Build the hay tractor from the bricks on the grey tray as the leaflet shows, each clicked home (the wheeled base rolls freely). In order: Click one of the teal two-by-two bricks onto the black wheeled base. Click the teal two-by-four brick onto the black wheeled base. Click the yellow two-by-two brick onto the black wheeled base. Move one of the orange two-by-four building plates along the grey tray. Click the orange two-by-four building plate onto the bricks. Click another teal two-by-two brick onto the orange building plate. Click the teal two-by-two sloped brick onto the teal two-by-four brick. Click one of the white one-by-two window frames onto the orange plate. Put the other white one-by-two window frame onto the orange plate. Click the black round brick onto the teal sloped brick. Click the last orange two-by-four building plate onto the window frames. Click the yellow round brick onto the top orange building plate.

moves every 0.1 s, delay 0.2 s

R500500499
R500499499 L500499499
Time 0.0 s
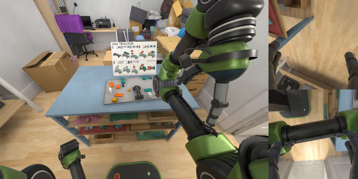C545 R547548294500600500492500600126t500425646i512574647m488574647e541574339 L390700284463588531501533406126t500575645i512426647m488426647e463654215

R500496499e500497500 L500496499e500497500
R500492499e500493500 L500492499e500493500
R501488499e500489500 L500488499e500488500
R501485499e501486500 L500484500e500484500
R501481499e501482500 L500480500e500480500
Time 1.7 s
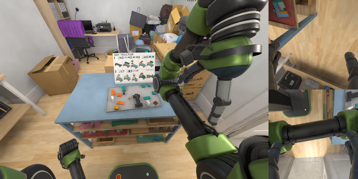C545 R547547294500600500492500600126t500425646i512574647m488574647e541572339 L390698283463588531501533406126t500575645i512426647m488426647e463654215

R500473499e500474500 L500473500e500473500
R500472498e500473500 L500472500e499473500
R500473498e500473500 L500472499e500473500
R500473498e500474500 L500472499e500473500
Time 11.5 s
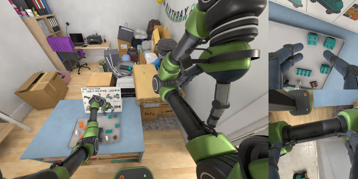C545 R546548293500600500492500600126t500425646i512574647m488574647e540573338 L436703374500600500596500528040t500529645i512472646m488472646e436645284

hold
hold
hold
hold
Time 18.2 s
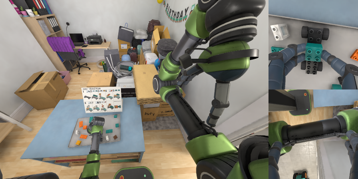C545 R547548294500600500492500600126t500425646i512574647m488574647e541573338 L420713324503600500401503483026t500522644i512479646m488479646e446659241

hold
L500502499
L500503499
L500505499
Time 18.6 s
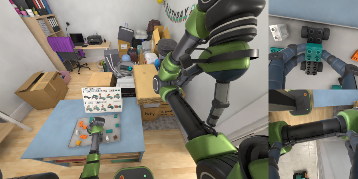C545 R547548294500600500492500600126t500425646i512574647m488574647e541573338 L420714324503600500401503483026t500522644i512479646m488479646e446659241

L500506499
L500508499
L501509498
L500508499
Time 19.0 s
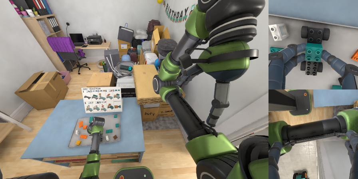C545 R547548294500600500492500600126t500425646i512574647m488574647e541574338 L419714325503600500401503483026t500522644i512479646m488479646e445659241

hold
hold
hold
hold
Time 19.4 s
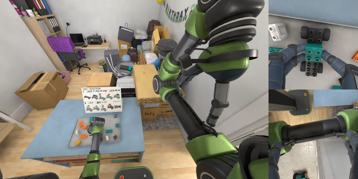C544 R547548294500600500492500600126t500425646i512574647m488574647e541574339 L419715325503600501401503483025t500522644i512480646m488480646e445659242

hold
hold
hold
L501503497t500490497i500509498m500509498
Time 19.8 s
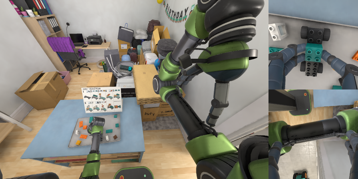C544 R547548294500600500492500600126t500425646i512574647m488574647e541574339 L419715325503600501401503483025t500522644i512480646m488480646e445659242

L501500497t500499500i500501500m500501500
L500499497t500501500i500499500m500499500
L500499498t500502500i500497500m500497500
L500497499t500502500i500497500m500497500
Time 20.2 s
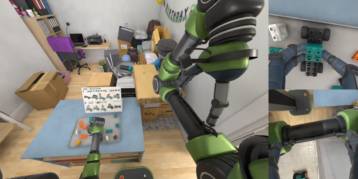C545 R547548294500600500492500600126t500425646i512574647m488574647e541574338 L419715325503600500401503483028t500524644i512479646m488479646e445659241

L500494499t500502500
L499483500
L496473505i500498500m500498500
L482472522500499500500t500501501i500498500m500498500
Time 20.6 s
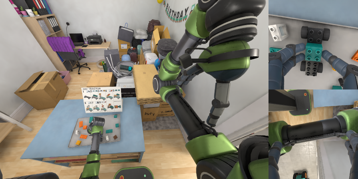C545 R547548294500600500492500600126t500425646i512574647m488574647e541573338 L420714324503600500401503483033t500526644i512476646m488476646e446658241

L466479542t500502501i500497500m500497500
L454490556500498501500t500502501
L448498563500498502500
L446505564500498502500t500501500i500499500
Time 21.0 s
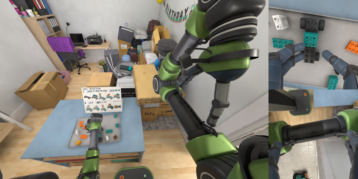C545 R547548294500600500492500600126t500425646i512574647m488574647e541574339 L413706333503600500402503482037t500527645i512473647m488473647e443657254

L448510563500498502500t500501500
L454513554
L463515544
L474515531
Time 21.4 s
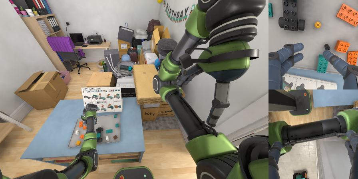C545 R547548294500600500492500600126t500425646i512574647m488574647e541573338 L396708354502600499402502480039t500529645i512472647m488472647e434649276

L484514520501499501500
L492510510
hold
L500501500501500501500
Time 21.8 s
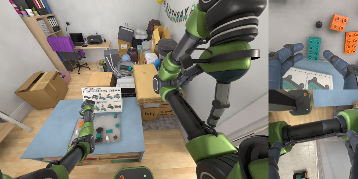C545 R547548294500600500492500600126t500425646i512574647m488574647e541573338 L387713364501600499402501479039t500529645i512472647m488472647e430642287

hold
hold
hold
hold
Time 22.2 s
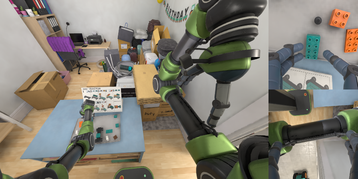C545 R547548294500600500492500600126t500425646i512574647m488574647e541573338 L386714365501600500402500479039t500529645i512472647m488472647e430642287

hold
L501499500
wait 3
L501508500
L501517502
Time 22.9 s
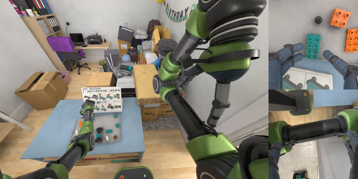C545 R547548294500600500492500600126t500425646i512574647m488574647e541573338 L386714365500600500402500479039t500529645i512472647m488472647e430642287

L501521501
L501519501t500496500i500504500m500504500
L501513500t500492500i500508500m500507500
L501508499t500493498i500505499m500505499
